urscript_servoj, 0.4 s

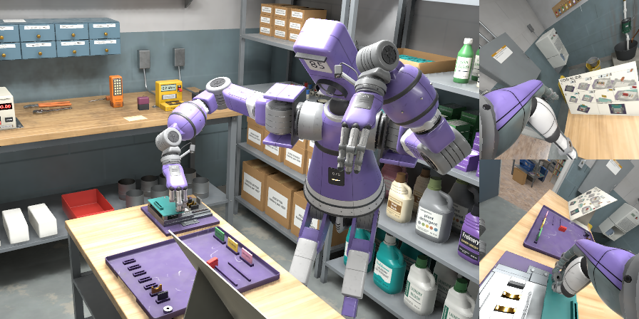R joints 110 123 -107 113 122 -48 -71, 247 -461 74, 0 0 -100, 76 65 -1, 14, tips 13 31 124, 24 59 126, 6 60 125, -10 41 58. L joints 126 25 -47 84 59 -114 43, 569 123 454, 0 0 -100, -100 0 0, 96, tips 15 12 123, 21 -106 124, 4 -106 125, -13 -107 122. Torso joints 412. Base. Camera 1639 302 834, -87 -35 -35, -39 92 4
servoj([1.9262, 2.1479, -1.8680, 1.9788, 2.1303, -0.8423, -1.2366]) # right
rq_move(219) # right
set_thumb([0.013, 0.031, 0.124]) # right
set_index([0.024, 0.059, 0.126]) # right
set_middle([0.006, 0.060, 0.125]) # right
set_ring([-0.010, 0.041, 0.058]) # right
servoj([2.2049, 0.4332, -0.8245, 1.4708, 1.0299, -1.9862, 0.7503]) # left
rq_move(0) # left
set_thumb([0.015, 0.012, 0.123]) # left
set_index([0.021, -0.106, 0.124]) # left
set_middle([0.004, -0.106, 0.125]) # left
set_ring([-0.013, -0.107, 0.122]) # left
set_torso([0.412])
set_base([0.000, 0.000, 0.0000])

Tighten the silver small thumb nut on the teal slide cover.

servoj([1.6217, 2.2296, -1.8090, 2.1938, 1.7805, -0.3288, -0.4657]) # right
rq_move(255) # right
set_thumb([0.019, 0.046, 0.120]) # right
set_index([0.022, 0.050, 0.123]) # right
set_middle([0.006, 0.052, 0.122]) # right
set_ring([-0.010, 0.042, 0.057]) # right
servoj([2.1995, 0.4349, -0.8250, 1.4753, 1.0295, -1.9847, 0.7524]) # left
set_torso([0.413])
set_base([0.000, 0.000, -0.0002])
